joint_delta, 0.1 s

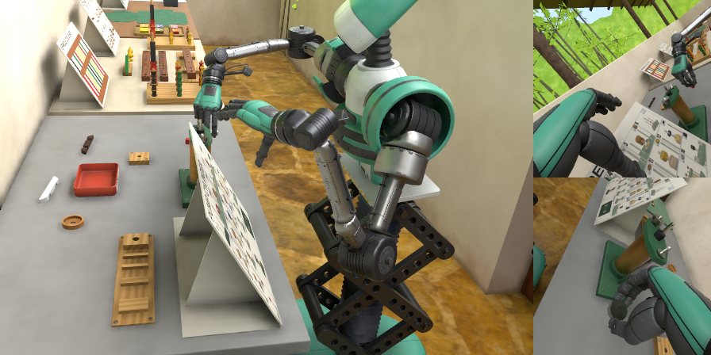R joints 112 84 -107 113 119 -60 -53, 425 -269 937, 1 1 -100, 29 96 2, 24, tips 15 27 124, 24 66 125, 6 65 125, -10 43 56, -22 42 51. L joints 29 27 25 129 92 -94 -20, 410 206 1118, 31 -52 -80, -41 69 -60, 96, tips 15 12 123, 21 -106 124, 4 -106 125, -13 -107 122, -28 -104 102. Torso joints 231. Base. Camera 584 1169 1536, -20 -86 -46, -98 19 7

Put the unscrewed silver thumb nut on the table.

R444505480481503539423486t500514496i498493498m500492497r500500500l501500500
